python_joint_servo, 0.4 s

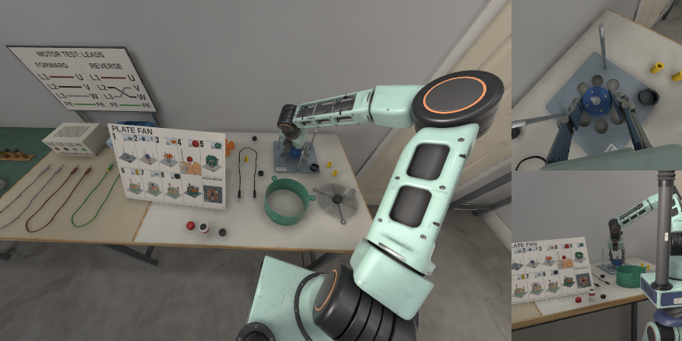R joints 19 55 61 105 -91 62 -75, 602 150 57, 46 -17 -87, -35 -94 0, 57. Torso joints 363. Base. Camera -11 157 630, 59 19 -79, 30 -95 0
arm.servo_j([0.338, 0.959, 1.071, 1.829, -1.596, 1.075, -1.317])
arm.gripper.move(0.057)
torso.move(0.363)
base.move(0.000, 0.000, 0.000)

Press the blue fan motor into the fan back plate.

arm.servo_j([0.332, 0.987, 1.058, 1.822, -1.610, 1.070, -1.313])
arm.gripper.move(0.044)
